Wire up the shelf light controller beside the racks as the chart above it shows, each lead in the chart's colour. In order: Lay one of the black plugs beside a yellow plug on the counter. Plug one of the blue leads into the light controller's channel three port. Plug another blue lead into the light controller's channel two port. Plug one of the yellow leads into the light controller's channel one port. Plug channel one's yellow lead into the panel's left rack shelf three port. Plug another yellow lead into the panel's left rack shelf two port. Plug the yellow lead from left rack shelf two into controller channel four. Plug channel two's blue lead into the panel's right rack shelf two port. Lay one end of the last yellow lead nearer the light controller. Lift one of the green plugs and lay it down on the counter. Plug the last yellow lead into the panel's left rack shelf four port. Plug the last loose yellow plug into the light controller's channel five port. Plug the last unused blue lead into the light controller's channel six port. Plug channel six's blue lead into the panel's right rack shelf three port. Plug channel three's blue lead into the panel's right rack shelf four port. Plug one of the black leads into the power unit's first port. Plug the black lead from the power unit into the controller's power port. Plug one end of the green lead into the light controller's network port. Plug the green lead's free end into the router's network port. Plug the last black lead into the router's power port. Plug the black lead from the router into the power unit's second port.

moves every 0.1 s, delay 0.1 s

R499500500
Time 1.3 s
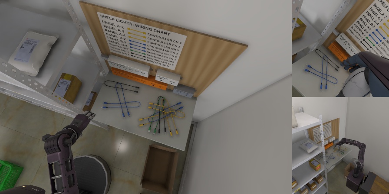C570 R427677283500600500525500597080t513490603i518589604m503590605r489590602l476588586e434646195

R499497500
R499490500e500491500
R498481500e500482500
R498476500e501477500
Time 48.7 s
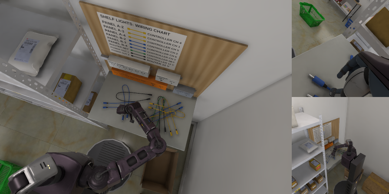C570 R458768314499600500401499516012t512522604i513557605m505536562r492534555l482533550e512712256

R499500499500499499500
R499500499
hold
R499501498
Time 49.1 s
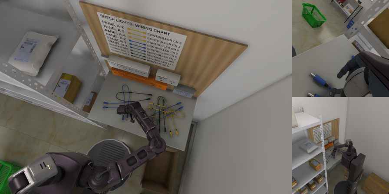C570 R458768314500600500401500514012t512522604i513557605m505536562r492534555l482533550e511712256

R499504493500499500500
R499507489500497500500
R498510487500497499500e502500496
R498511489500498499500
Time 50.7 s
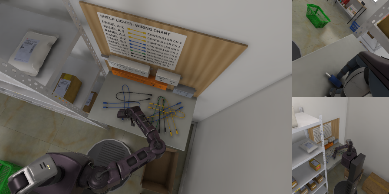C570 R458777309500600500401500511012t512521604i512556606m505536562r492534555l482533550e511715254

hold
R499503500i500501500
hold
hold
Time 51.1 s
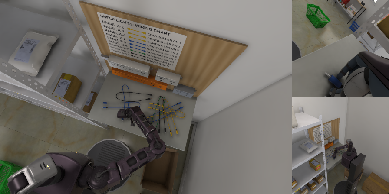C570 R458777309500600500401500511012t512521604i512556606m505536562r492534555l482533550e511715254

R500503500
Ri500502500
hold
hold
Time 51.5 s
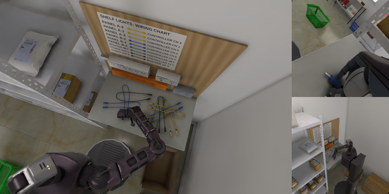C570 R458777309500600500401500511012t512521604i513556605m505536562r492534555l482533550e511715254

R500502500
R500501500t500504500i500497500
Ri500496500
R499501500t500504500
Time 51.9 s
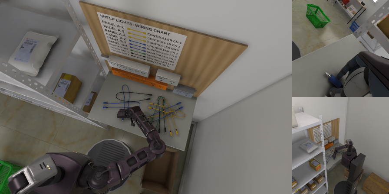C570 R458777309500600500401500511011t512523604i513556605m505536562r492534555l482533550e511715254

Rt500503500i500495500
Rt500503500i500495500
R500501500t500503500i501494500
Rt500503501i501493500
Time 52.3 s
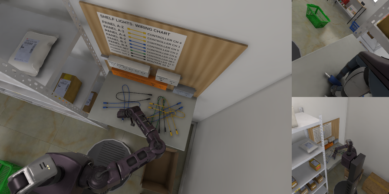C570 R457777309500600500401500511005t513527604i513553606m505536562r492534555l482533550e511715254

Rt500503500i501493499
Ri500496499
Rt500505498i501493497
Rt501510497i502488496m500500498r500500498l500500498
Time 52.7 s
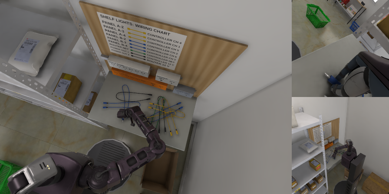C570 R458777309500600500401500511002t513528605i513550606m505536562r492534555l482533550e511715254

Rt502514495i503485494m500500497
Rr500500497l501500498
R499499500i502486495m500500497l501500498
R499497499m500500497r500500498
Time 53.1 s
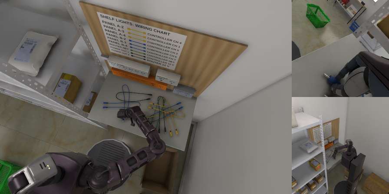C570 R458777309500600500401500511000t513529604i514548605m505536560r492534553l482533548e511715254

R499496500r500500498l500500498
R499497500m500500497r500500498l500500498
hold
Rm500500497r500500498l500500498
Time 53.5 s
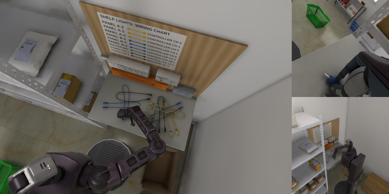C570 R458776309500600500401500511001t513529604i513548606m506537556r492534551l482533545e512715254

hold
R499496499500501500500
R499489497500503500500m500501499r499501498l500501499
R498483495500510500500
R496479492500519500500
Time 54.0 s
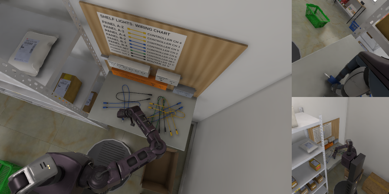C570 R458774309500600500401500512001t513529604i513548606m506537554r492534549l482534544e512714253

R494478491500526500500
R492477492500528500500
R490478494500528500500
R489478496500528500500
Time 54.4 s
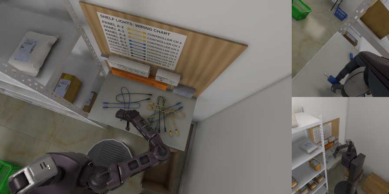C570 R456766306501600500409501542001t513529604i513548606m506538553r491535548l482534543e516709247

R487478498500529501500
R487477501500529501500
R488480501500528500500e497499508
R489487499500528500500e496503509
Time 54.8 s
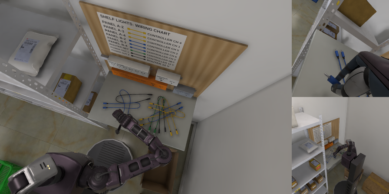C570 R452757305500600500432500573001t513529604i513548606m506538553r491535548l482534543e517708245

R488497497500529500500e493511512
R486509495500529500500e488521515
R485516496500529500500e484523520
R484517499500529500500e482512529
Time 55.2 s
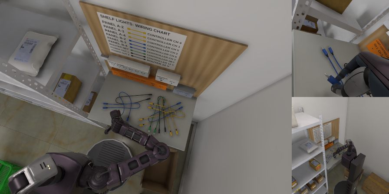C570 R447755305501600500465500594001t513529604i513548606m506538553r491535548l482534543e515712250

R483515503500528501500e480481546
R484514508500527500500e473447564
R488514511500526500500e460431568
R492514513499528499500e448436563
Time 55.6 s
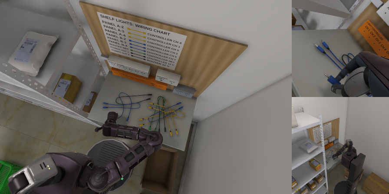C570 R441762306499600500502500600001t513529604i513548606m506538553r491535548l482534543e506706267

R493515512499529499500e441451551
R494515512500529499500e443469539
R493516510500529500500e448483529
R492516509500529500500e453495522
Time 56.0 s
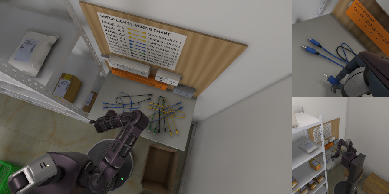C570 R439768311500600500540500592001t513529604i513548606m506538553r491535548l482534543e485686289

R491517508500525500500e459501517
R491515507500515500500
R493511505500507500500
R496506502
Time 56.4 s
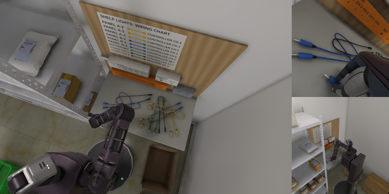C570 R436774315500600500567500574001t513529604i513548606m506538553r491535548l482534543e470686296

hold
hold
hold
Rt501508497i501492497r500501500
Rt500501500i500499500r500501500
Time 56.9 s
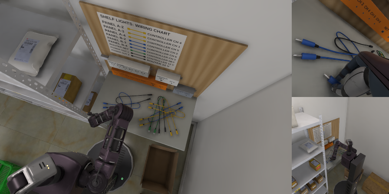C570 R435776315500600500569500573001t513529604i513548606m506538553r491535548l482534543e469688296

Rt500498500i500502500r500499500
Rt500496500i499504500r500499500
Rt500493500i499508499m500500501r500499501l500500501
Rt500493500m500499504r500500503
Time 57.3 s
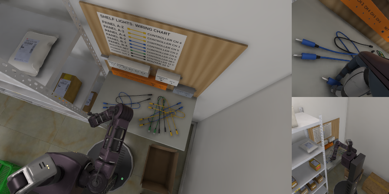C570 R435776315500600500569500573005t512526604i513551606m506538553r492534548l482534543e469688296

Rt501497500m500499503l500499504
Ri500501500m500499506r500500505l500499503
R499498500t500501500r500500504
R499492500m500500504r500500504l500500501
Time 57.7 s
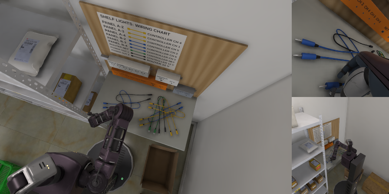C570 R435776315500600500569500573012t513522604i512557605m506536558r492534552l482533547e469688296

R499488499500499500500r500500502l500500501
R499490499499495503500m499500502
R500494499499491506500r500500501l500500501
R500495498498487509500l501500501
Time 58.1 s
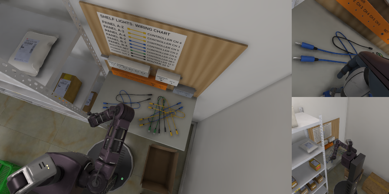C570 R435772315497600499565502576012t512522604i512557605m505536561r492534555l481533548e471685296

R500494498497484510500l501500501e531495486
R500493498498481510500l500500501e537499482
R500493498499480509500l500500501e537506480
R500494498501480508500e538510478
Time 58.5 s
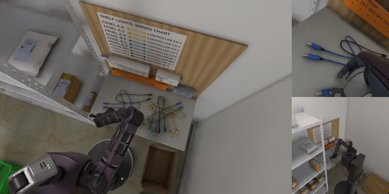C570 R435770315485599495546512588012t512522604i513557605m505536562r492534556l482533549e482683290

R499495499502481508500e536512477
R500495499503481507500e531513477
R499495499504481506500l500500501e529513477
R499495499505480505500e523506480
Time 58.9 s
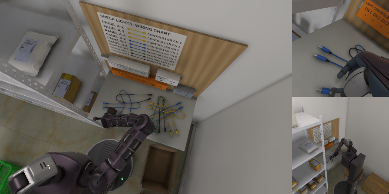C570 R435768314477597492519512597012t512522604i513557605m505536562r492534556l482533549e495687281

R499496499507480505500e518501483
R500495499508481504500
R499495499508481504500
R499497499508481503500
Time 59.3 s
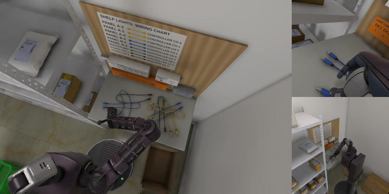C570 R435766314473596495491503600012t512522604i513557605m505536562r492534556l482533550e503688274

R499497499509482502500
R500497499510482501500
R499497499511482500500
R499497499512482500500
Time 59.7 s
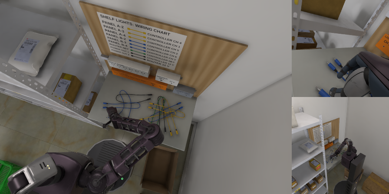C570 R435765314472596500466490594012t512522604i513557605m505536562r492534556l482533550e507689270

R499498499512483500500
R500498499512483500500
R499498499512483499500
R499498500512483498500
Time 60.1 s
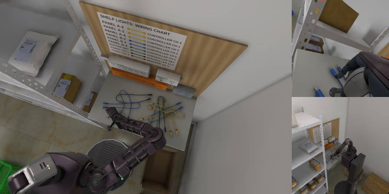C570 R435764314472595509445476580012t512522604i513557605m505536562r492534556l482533550e510692265

R499499499513484498500
R500500499513484498500
R500500499513484498500
R499500499513484497500
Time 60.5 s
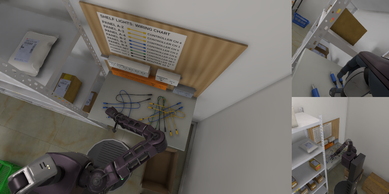C570 R435764314471594520428465560012t512522604i513557605m505536562r492534556l482533550e512695262

R499500499513484497500
R499500499514484496500
R500501500514484496500
R499501499514484496500
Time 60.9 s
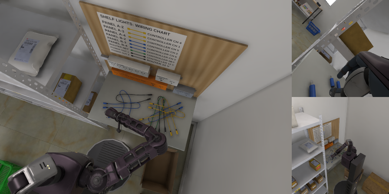C570 R435764314471591531415461535012t512522604i513557605m505536562r492534556l482533550e513698260

R499501499513485497500
R499501499513485496500e501513494
R500502499513484496500
R500503500513484496500
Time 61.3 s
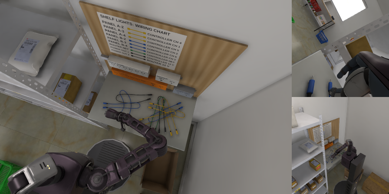C570 R435764314468586540408462509012t512522604i513557605m505536562r492534556l482533550e513702258

R500503500514484496500
R499503500514484496500
R499502499513485496500
R499503499513485496500
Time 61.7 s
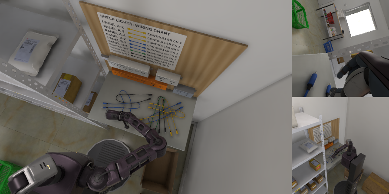C570 R435765315463579548407468481012t512522604i513557605m505536562r492534556l482533550e513707256

R500503500513484495500
R500504500512484495500
R500504500512484496500
R499505500512483496500
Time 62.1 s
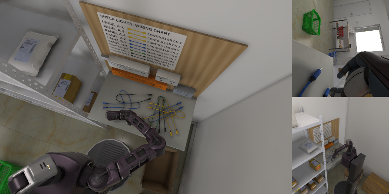C570 R435766315457573553412479457012t512522604i513557605m505536562r492534556l482533550e512709257

R499505500512483496500
R500504500512483495500
R500504500511485496500
R500503500509488497500
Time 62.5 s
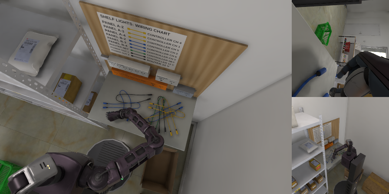C570 R435768315448567553425493435012t512522604i513557605m505536562r492534556l482533550e510711260

R499503500506491498500
hold
hold
hold
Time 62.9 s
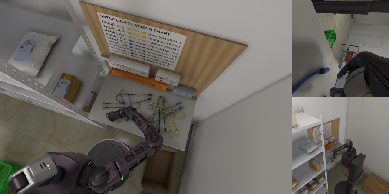C570 R435769315444564552432500427012t512522604i513557605m505536562r492534556l482533550e509712261

R499496499500496499500
R500493500499492497500
R500489500499487496500
R499488500499484496500
R499489499499482496500
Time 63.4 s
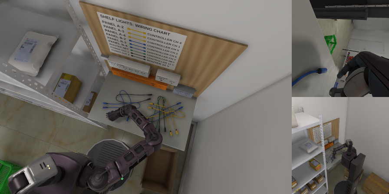C570 R436767315441567546439501421012t512522604i513557605m505536562r492534556l482533550e507710264

R499490499498482495500e488487520
R499493498498482495500
R498494498498482495500
R498498497499482495500e483489521
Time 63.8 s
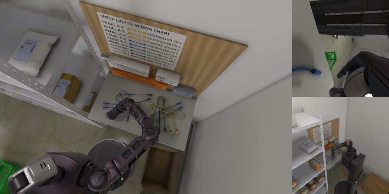C570 R436763314436571529460502408012t512522604i513557605m505536562r492534556l482533550e503706272

R499500498499482495500
R499503498499482495500e479487522
R498506498498482495500e476487522
R498509498498482495500e470484526
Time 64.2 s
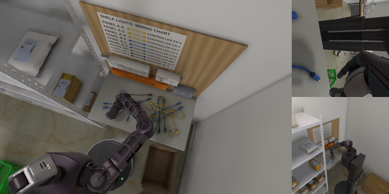C570 R435763312435575512485502401012t512522604i513557605m505536562r492534556l482533550e496702280

R498512498499482495500e465478526
R498512499499485496500e465480523
R499509500500489496500e469485519
R499506500e481492511
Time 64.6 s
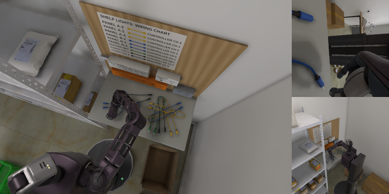C570 R435768311439579495509500400012t512522604i513557605m505536562r492534556l482533550e484694290

R500501500500498499500
R499500499
hold
hold
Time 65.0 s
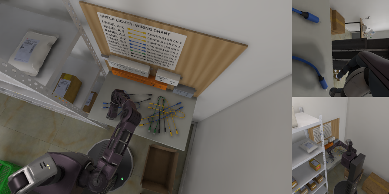C570 R435769311441580491514499401012t512522604i513557605m505536562r492534556l482533550e479692292

R499507501497501499500e480495509
R500510501496501499500e472494512
R499507502e480495509
hold
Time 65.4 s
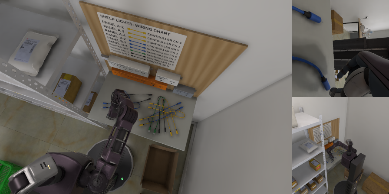C570 R436771312441580489513496401012t512522604i513557605m505536562r492534556l482533550e473691295

hold
hold
R499499500
hold
